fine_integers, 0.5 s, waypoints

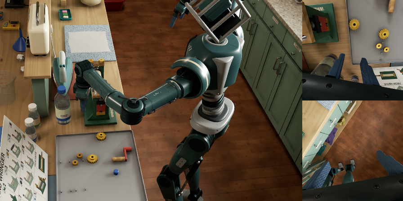R 356 -289 1193, 26 1 -96, 0 -100 -1, 110. L 425 446 1066, 1 0 -100, -40 92 -1, 38. Base. Camera -415 1521 2286, 33 -68 -65, -86 -50 9
35640,-28850,119298,-31026,10,-4146,11000,42503,44638,106613,-6322,30700,-59,3785,0,0,0

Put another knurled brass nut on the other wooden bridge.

35671,-28843,119280,-31034,11,-4148,11000,37381,56748,93586,-10643,29483,-60,3786,-17,-5,2
